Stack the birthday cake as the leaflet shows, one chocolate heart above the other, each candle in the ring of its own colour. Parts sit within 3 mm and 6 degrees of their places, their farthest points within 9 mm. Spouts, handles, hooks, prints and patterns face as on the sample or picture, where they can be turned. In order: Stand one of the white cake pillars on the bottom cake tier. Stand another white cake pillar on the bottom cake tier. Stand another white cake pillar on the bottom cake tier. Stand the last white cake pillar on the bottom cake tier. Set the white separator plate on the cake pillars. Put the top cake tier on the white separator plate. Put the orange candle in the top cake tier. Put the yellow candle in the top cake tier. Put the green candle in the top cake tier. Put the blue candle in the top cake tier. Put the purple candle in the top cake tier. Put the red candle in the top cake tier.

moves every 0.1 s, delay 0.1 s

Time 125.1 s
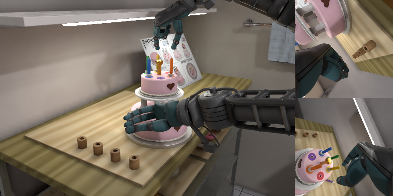C520 R516534470500594534400500499024t514520624i515576627m507544574r490540566e578485538 L490573401404523486508475403000t514458624i521448626m504449625r487449622e593527319

R510527551500508500500i500498498
R510532549501507500500t500501500
R510534548501507499500i500499499
R510534548500507499500
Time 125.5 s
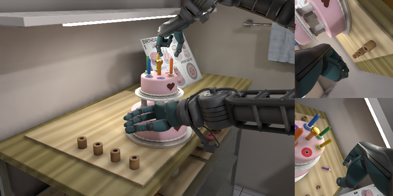C520 R521548493504594534401500511022t515521624i515573625m507544574r490540566e585491553 L490573401404523486508475403000t514458624i521448626m504449625r487449622e593527319

R509534548500508500500
R509533547500507500500i500499500
R509530543500506500500e521513524
R507524534500505500500
